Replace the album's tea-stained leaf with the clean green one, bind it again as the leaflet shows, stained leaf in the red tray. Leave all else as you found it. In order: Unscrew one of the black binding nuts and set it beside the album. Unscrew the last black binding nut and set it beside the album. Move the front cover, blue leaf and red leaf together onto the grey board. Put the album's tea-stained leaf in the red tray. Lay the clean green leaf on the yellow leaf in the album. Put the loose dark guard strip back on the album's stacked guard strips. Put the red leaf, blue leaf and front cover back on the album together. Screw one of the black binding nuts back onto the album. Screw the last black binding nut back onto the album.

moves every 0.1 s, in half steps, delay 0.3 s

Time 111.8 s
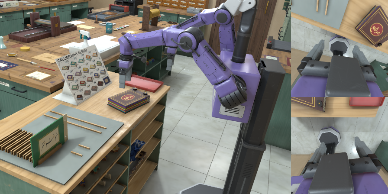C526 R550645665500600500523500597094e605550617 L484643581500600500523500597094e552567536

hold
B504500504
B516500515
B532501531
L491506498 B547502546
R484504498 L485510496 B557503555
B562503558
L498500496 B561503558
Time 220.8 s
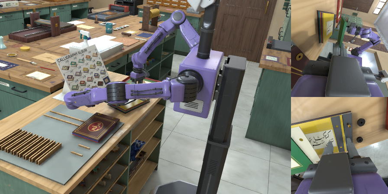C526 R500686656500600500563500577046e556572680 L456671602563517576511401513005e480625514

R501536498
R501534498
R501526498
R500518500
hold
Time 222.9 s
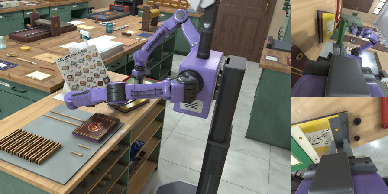C526 R503682659499600500564500577027e559571681 L456671602563517576511401513005e480625514

R537518541 L557516567
L560518569500500500500
R505504506 L552514560
R502500501 L539512545
L524506528
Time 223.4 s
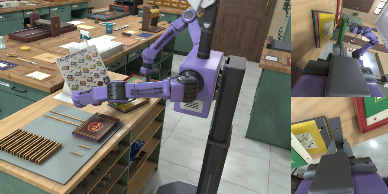C526 R516684674500600500563500577027e575571690 L466674614563517576511402514005e480625518

hold
hold
hold
hold
hold
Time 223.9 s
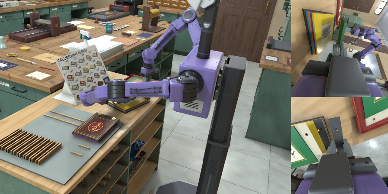C526 R516684674500600500563500577027e575571690 L471676621563518576511402514005e480625520

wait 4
L507500508
L515500517
L522502524
L523502526
L520502523
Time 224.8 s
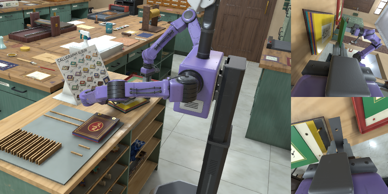C526 R516684674500600500563500577027e575571690 L472676622563518576511402514005e480625521

L515502517
hold
hold
L500504500
L500508500
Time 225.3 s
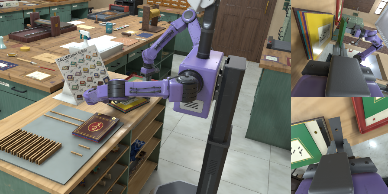C526 R516684674500600500563500577027e575571690 L475676626563518576511402514005e480625523

L500514500
L500514500
L501516498
L500514500
hold
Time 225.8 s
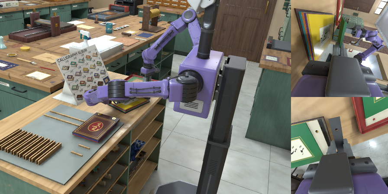C526 R516684674500600500563500577027e575571690 L475678626563517576511402514005e480627524

hold
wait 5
L502508501500500500500
L502516501499500502500
L503522502496500502500
L503522502495500504510
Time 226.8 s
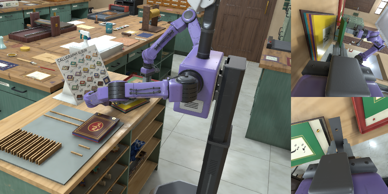C526 R516684674500600500563500577027e575571690 L475680626563518576511402514005e481628525

L503516502490500510507
L502510501482500517513
L502506501473500525500
L502508501465500529510
L503512502463500532500
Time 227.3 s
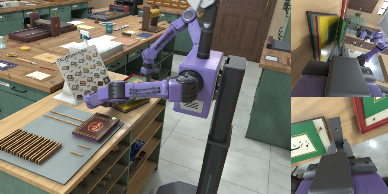C526 R516684674500600500563500577027e575571690 L476685627563522575513402517012e481628526

R498500499 L503514502464500530508
R492500491 L502518501469500527500
R483500482 L500518497474500523500
R472502468 L493516492482500517500
R462502458 L490512487487500510500
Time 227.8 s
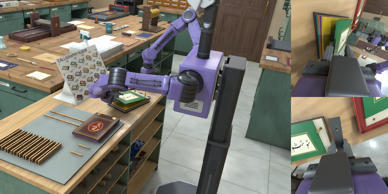C526 R516684674500600500563500577027e574571690 L476687627555551566533414539038e480614529

R457502451e450504479 L488510486494500505500
R458502453 L490508487
R473506466 L490508490499500502500
R487506485499502502500 L493506492
L493500492
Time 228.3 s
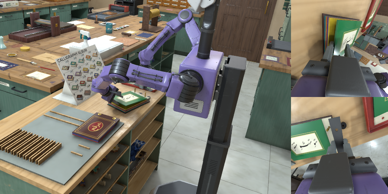C526 R510685668500600500563500577027e566571686 L475690626548566558542425551038e481607533

R500502500 L493490489
L485474481
L478460473
L475458470
L481464475
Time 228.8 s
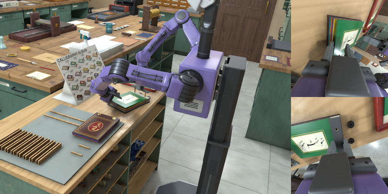C526 R506686663500600500564500577027e562572684 L473691624548567557543425551038e481607532

L488478486
hold
hold
hold
hold
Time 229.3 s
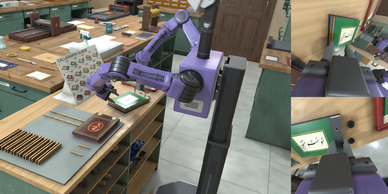C526 R506686663500600500564500577027e562572684 L469683618548567557543425551038e481602527

hold
R503502500500498500500
R503504500
R501510498
R500512500
R500514500
R500512500
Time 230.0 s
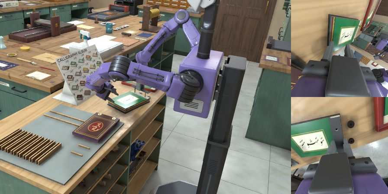C526 R506686663500600500563500577027e562572684 L469683618548567557543425551038e481602527

R500512500
R500514500
R500514500
R500514500
R500512500
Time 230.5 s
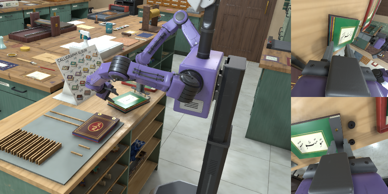C526 R506689663500600500563500577027e560573684 L469683618548567557543425551038e481602527

R500500500
hold
hold
hold
hold
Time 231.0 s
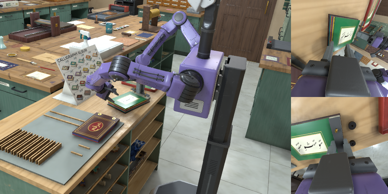C526 R506692663500600500564500577027e559574684 L469683618548567557543425551038e481602527

hold
hold
hold
hold
R501502498
hold
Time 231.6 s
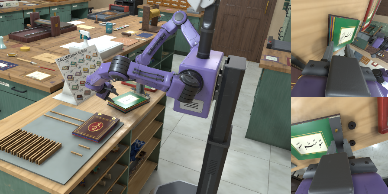C526 R506691663500600500563500577027e559573683 L469683618548567557543425551038e481602527

R499504502
hold
R497502500
R500502497
R502502497
R504502498
R503502502
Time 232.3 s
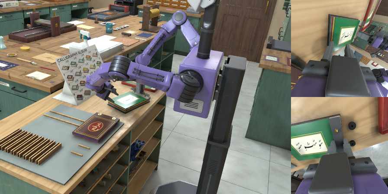C526 R506691663500600500563500577027e559574683 L469683618548567557543425551038e481602527

R501502506501500498500
R498502503
hold
R500502500
hold
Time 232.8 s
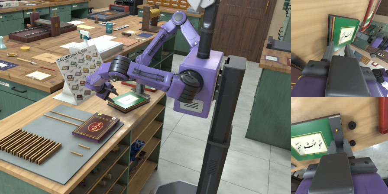C526 R506692663500600500564500577027e558574683 L469683618548567557543425551038e481602527

hold
R501502498
R501502498499500502500
R502504497
R503506500
R502508501
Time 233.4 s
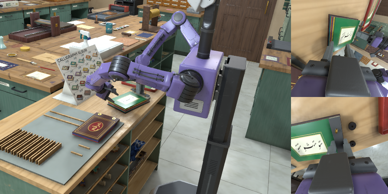C526 R506692663500600500563499577027e558574683 L469683618548567557543425551038e481602527

R500510500
R500510500
R500510500
R500508500
hold
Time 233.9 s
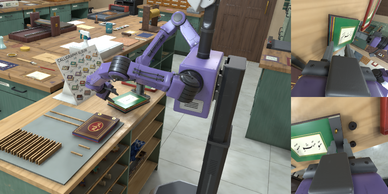C526 R506693663500600500564500577027e557575683 L469683618548567557543425551038e481602527

hold
hold
R500500500500500500510
hold
hold
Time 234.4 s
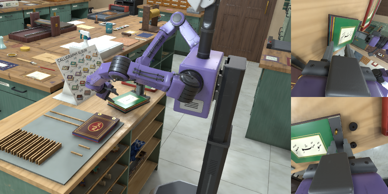C526 R506695663500600500564500577027e556575683 L469683618548567557543425551038e481602527

hold
R500488500 L497496490500504503500
R501462498 L493492477499508507500
R493442487500490500497 L487488452497518513505
R480436464500474500500e520482497 L479492426495526519500
R464452439500454500494e493498492 L472496402495534526506
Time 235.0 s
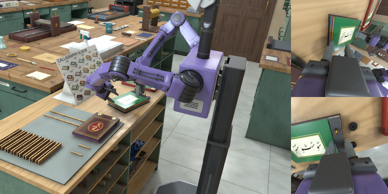C526 R506693663500600500564500577037e558574683 L468682617548567556545426550038e482601526

R453472420500440503500e468512486 L464504389494540531500
R446490410500432503496e449520478 L459504383494544534504
R444498406499430502500e441526475 L460506378493544532500
R444500406499428502495e439532471 L460504378493544532504
R445500404498428503500e440534469 L462504379493544532500
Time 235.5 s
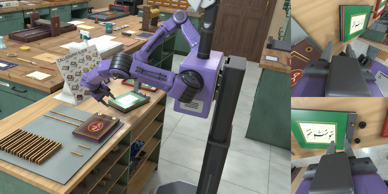C526 R500683652499600500540501592025e558572681 L463682599546577544566437540050e483597520

R445500404499428504496e443536466 L459504380493546532503
R445500404499428504500e443540463 L459504380491546534500
R445500404499428504496e443542459 L459504380491546534504
R445500404498428503500e446544456 L459502380491544534500
R445500404498430503497e447548451 L458502381494544534504
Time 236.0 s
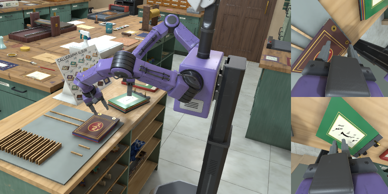C526 R487683629498600499480501598016e542581673 L454683570536590524591460513057e486590507

R444500406500430503500e449550445 L456502380494544534500
R444500406499430504500 L457506383493544532503
R442500405499428504500 L459510390493542532500
R447508411499432504492 L462518402492538529500
R453522420499438504500 L468524417493532525500
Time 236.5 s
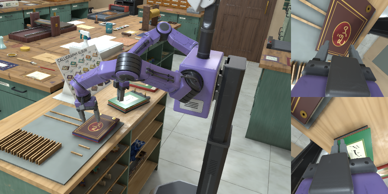C526 R476683610498600497436501577008e533589664 L445683547519597512597482486068e490588496

R465536440500454503500 L478532440494524518500
R479546466499472502500e482552468 L489536466e503522480
R490540487e491536485 L495532486499504504503e496520492
Re497520500
L499506502
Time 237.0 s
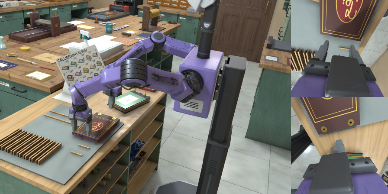C526 R466688592499600496408501539000e524603648 L438689527502600505592500461068e496590484

hold
hold
hold
hold
hold
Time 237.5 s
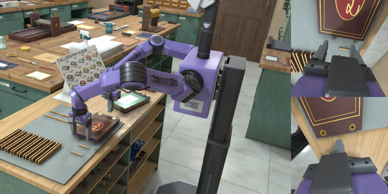C526 R465691592498600495408500538000e523606648 L438691527502600505592500461071e495592483

R500510500500500500514 L503508502
R500520497500500500533 L506520502
R498534496 L508532503
R496536495500500500507 L506536505500498500500
R496532495 L506530505
R498522496502498501500 L505520504500498500500
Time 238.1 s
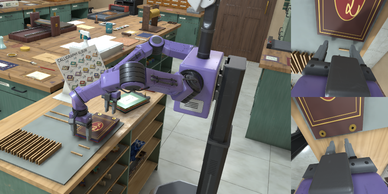C526 R465693591498600495408500538033e523606648 L439693527502600505592500462071e495592484

R498512493 L507510508
R496504489 L506504512
R494500485 L508500516
R494498485 L506500515
R494498488 L506500512
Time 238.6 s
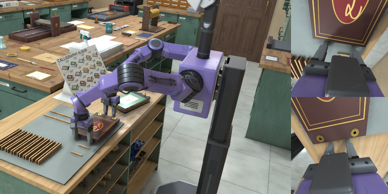C526 R464699590498600496407500537040e522610645 L440699529502600505593500463071e493594485

L505498514501500498500
R497494488 L505494514
R497486488 L505486514
R498466486 L506468512
R499446489e505476514 L507448513
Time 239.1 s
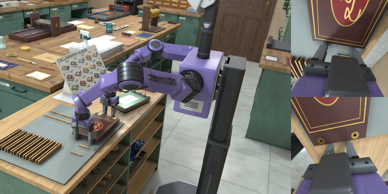C526 R464699589499600498407500537040e522611642 L440699529501600503593500463071e493593487

R505430496495502504500 L512432524
R513430513493504502500 L515430542504504498500
R531446544493508502500 L523446578504508498500e500476520
R547468574494512501500 L533470611504512498500
R559486596494516501500 L539488636505514496500
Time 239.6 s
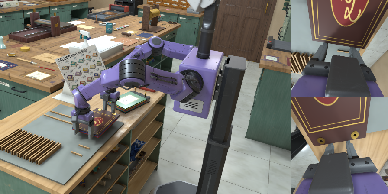C526 R464691590499600498407499537040e522607644 L441690530501600502593500463071e495590486

R562494603494516501500e548466605 L541494643507516498500
R563494602494516501500 L543496644507516498500
R561494601494516501500 L545496641506514499500
R561494601494514501500e567478593 L545496641506514499500
R561496601494516501500e573484589 L547496642506514499500
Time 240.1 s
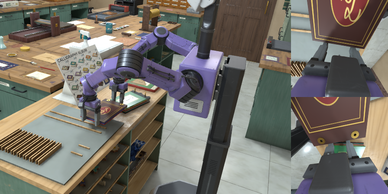C526 R475686610498600498411499546040e529596662 L446685552502600502589499454071e492585496

R561496601496516502500e578490586 L545498644507516498500
R560496602496516502500e584494580 L545498644507516498500
R559494601496514502500e589496574 L547498642507514498500
R555494596494514501500e590504567 L545496638507514498500
R549494584494512501500e583508556 L543496624507512498500
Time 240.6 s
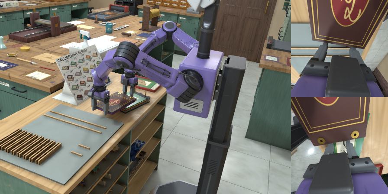C526 R489686635497600498417499555040e544591683 L454686581502600501583499445071e488584517

R540496566494512501500e571512545 L538496605507510498500
R527496544e551510529 L530498579507508498500
R514496524496506502500e534508519 L523496556
R505496506
L514496521
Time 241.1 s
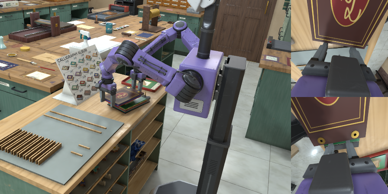C526 R501686657497600498423499563040e565591698 L461685606503600500577498437071e488589539

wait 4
L510496513
hold
hold
hold
R501494498 L518496522
R509494507 L527496531
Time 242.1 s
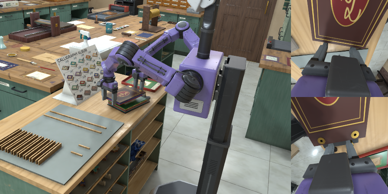C526 R503686659497600499423499564040e567592699 L461685609503600501577499436071e488589541

R519494517 L537496541
R526494525 L543494549
R528494529 L545494553
R528494526 L544496551
R516496515 L533498538
R506500502 L523502526
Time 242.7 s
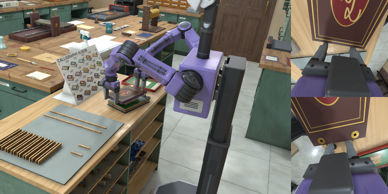C526 R506686663497600498423499564040e572592702 L465685613503600501577499436071e489589544

hold
hold
R494502488 L511502511
R494506488e496510502 L511508511
R496512489e493514502 L511512511
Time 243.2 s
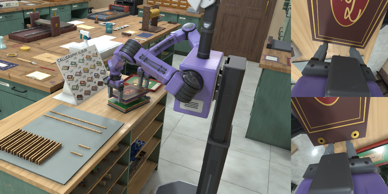C526 R510686668497600498423499564040e579594704 L469686619502600501577499436071e491589549

R493512489 L510514513e494512498
R493512489 L511514511e494512498
R493510489 L511512511
L511506511
L511502511
